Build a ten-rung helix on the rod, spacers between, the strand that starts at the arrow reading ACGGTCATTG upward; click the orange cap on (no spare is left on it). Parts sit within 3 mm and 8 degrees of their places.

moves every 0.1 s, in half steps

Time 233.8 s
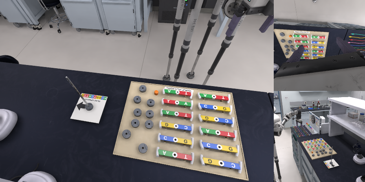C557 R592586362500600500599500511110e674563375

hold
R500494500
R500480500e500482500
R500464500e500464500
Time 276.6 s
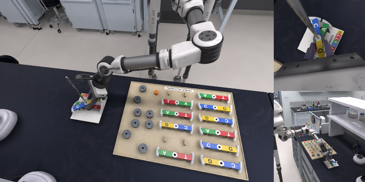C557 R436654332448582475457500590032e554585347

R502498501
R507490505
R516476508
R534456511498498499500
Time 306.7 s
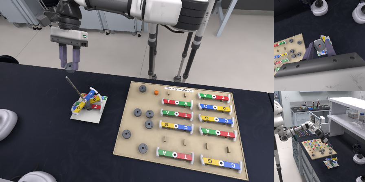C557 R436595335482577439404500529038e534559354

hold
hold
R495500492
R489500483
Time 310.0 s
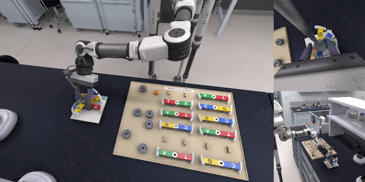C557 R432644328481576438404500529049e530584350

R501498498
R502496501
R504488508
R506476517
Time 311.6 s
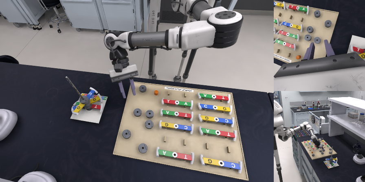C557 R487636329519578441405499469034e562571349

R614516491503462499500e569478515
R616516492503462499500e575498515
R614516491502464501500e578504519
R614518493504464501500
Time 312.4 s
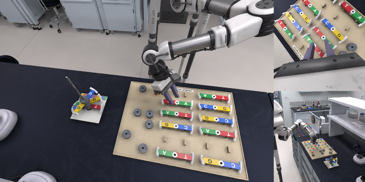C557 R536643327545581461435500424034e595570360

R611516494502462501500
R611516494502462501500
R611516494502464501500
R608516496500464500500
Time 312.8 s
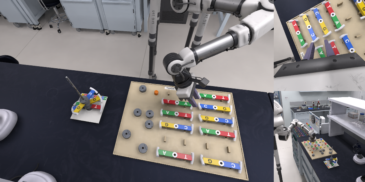C557 R563647326554582478462500407034e610572369

R595514497500468500500
R578512497499474502500
R555508497499482502500
R537504497500488500500
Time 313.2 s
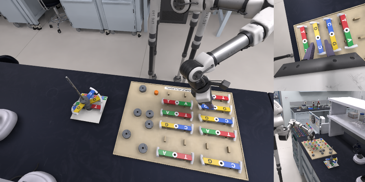C557 R578649326556582487478499402034e618573377

R522502499
R511502500500496500500
R504500500
hold
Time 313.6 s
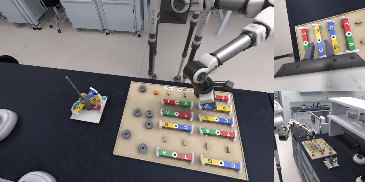C557 R581649326556582489482500402034e619573379

R500500500
hold
R500502500
R500516500
R501530503
R501542503
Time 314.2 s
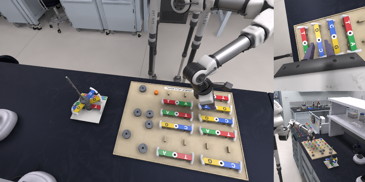C557 R581653326556582489481500402034e619575378

R501546503
R499536502
R499520502
R500510500
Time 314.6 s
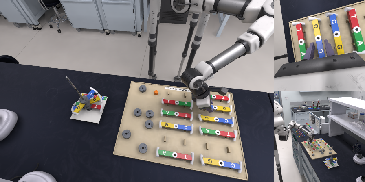C557 R581660326556582489481500402034e619579377

hold
hold
R500500500500500500478
hold
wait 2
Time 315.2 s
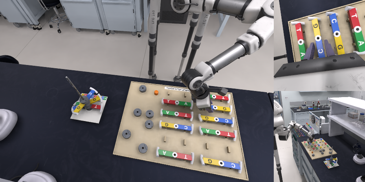C557 R581661326556582489481500402028e619579377

hold
hold
hold
hold
R500486500500500500491
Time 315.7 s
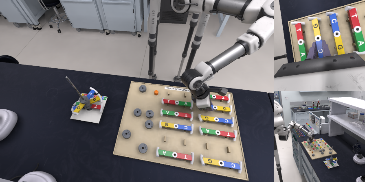C557 R581661326556582489481500402019e619579377

R497468501
R490444503500502500500
R478428502500506500500
R450428503501514498500
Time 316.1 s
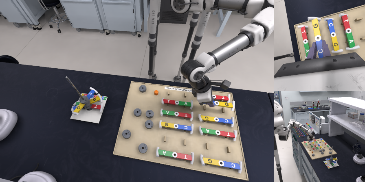C557 R578648327556582487478499402019e619573378

R419438506501520498500
R404448507500524500500
R399454507500526500500
R398458509500526500500
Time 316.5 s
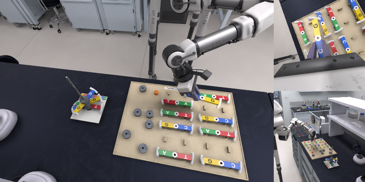C557 R557636328553582477461500408019e610567371

R397458508500526500500
R397458508502526501500
R397458508500526500500
R397458508500526500500
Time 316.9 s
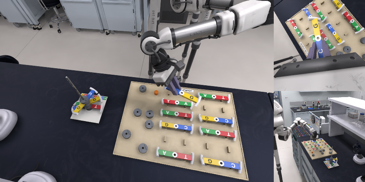C557 R537628329548582469446500416019e595563362

R397456508500526500500
R397456506500526500500
R395458508500526500500e424488476
R395458508500526500500e424490480
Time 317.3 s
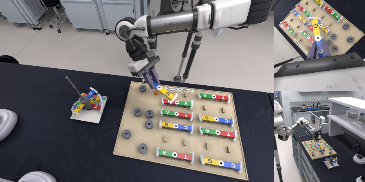C557 R511618331540582459429500430019e579559356

R397458508500526500500
R396456510500526500500
R396456510499528502500
R396458510499528502500
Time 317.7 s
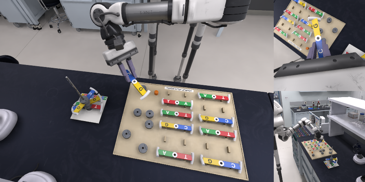C557 R489608332531582452416500446019e562555354

R395458508499526502500
R394458510500526500500
R394460510500528500500
R392464509497528501500
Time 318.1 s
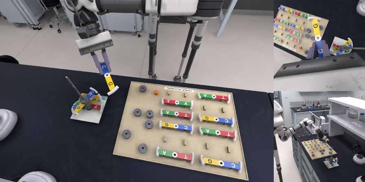C557 R468601334523582448408501461019e544552355

R392468509497528501500
R397478508499526502500
R405488509499524502500
R425498506499520502500
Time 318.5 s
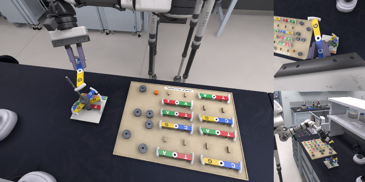C557 R446596335512582444402500479019e528552359

R445504503500514500500
R468506501500508500500
R481504499500506500500
R490502498
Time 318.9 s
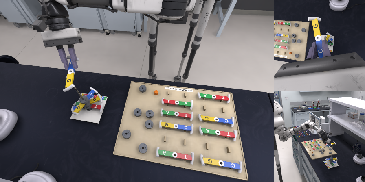C557 R437596336508582443401500487019e522553360

R494502500499502502500
hold
hold
hold
R496500499
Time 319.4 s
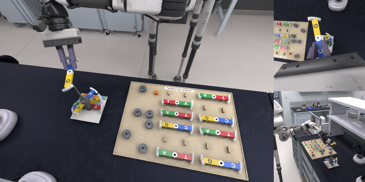C557 R437597336507582443401500488019e522554360

R489500496
R483502494
R479504494
R482506496
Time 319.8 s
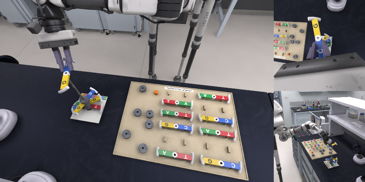C557 R433597334507582443401500488019e519554361

R488506498
R494506498
R499508497
R500512500
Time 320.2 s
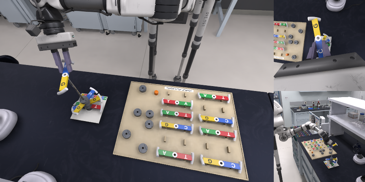C557 R432599334507582443401500488019e517555361

R500518500
R500528500
R500544500
R500562500
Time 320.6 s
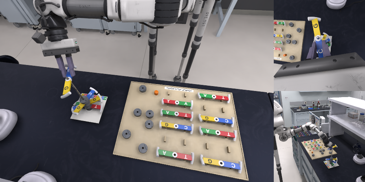C557 R432607334507582443401500488019e517558360

R500580500
R500592500e497550484
R502596501
R502594501
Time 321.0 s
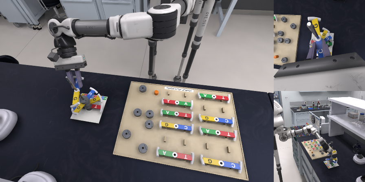C557 R432626334506582443401500488019e517568357

R500584500
R499568502
R501552503
R502536501
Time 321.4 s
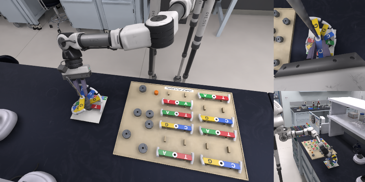C557 R432640334506582443401499488019e516575356

R502522501
R500508500
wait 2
R500504500
R500502500503500499513
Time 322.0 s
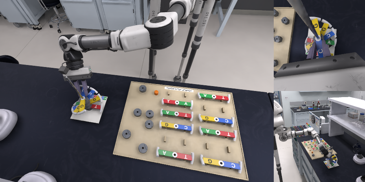C557 R432641334507581442401500488019e515577356

hold
hold
hold
R500496500
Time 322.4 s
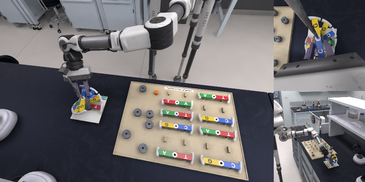C557 R432642334507582443401500488032e515577356

R499486508
R499474519
R504456536500502500500
R513444552
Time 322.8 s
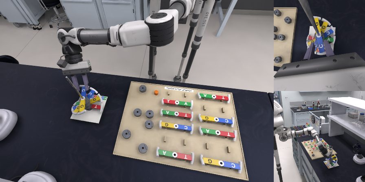C557 R432636338507582443401500489032e515574356

R538448565498504499500
R565462567498506499517
R587474547498508499500
R599484520496508499500
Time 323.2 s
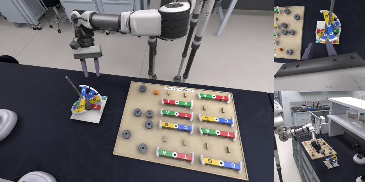C557 R447627352503581441400500494048e525566354

R603492487496508499500
R600496461498508499500
R598502445498508499500
R593508441498508499500
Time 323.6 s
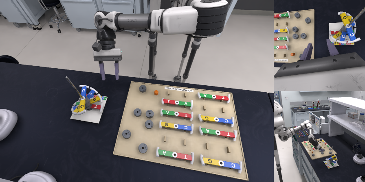C557 R468626343499579439400500500049e549562351

R591520440498508499500
R588530441498508499500
R585542444496508499500
R580550447496508499500
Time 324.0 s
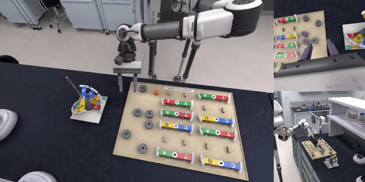C557 R487634331496578438400500507049e573565353

R577558448497508501500
R575560449497506501500
R568556455498506499500e566520523
R557548462498506499500e558514522
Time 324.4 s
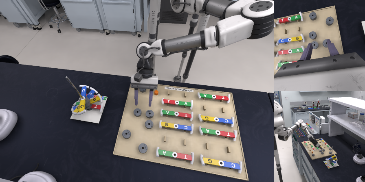C557 R503646321493577437401500512049e590570357

R543534471497504501500
R529522481
R517514489500502500500
R509508493
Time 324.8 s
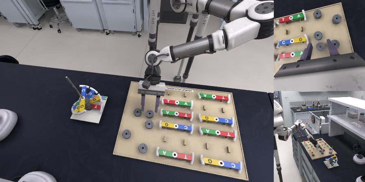C557 R508650318491577436401500514049e597573360

hold
hold
hold
R500514500
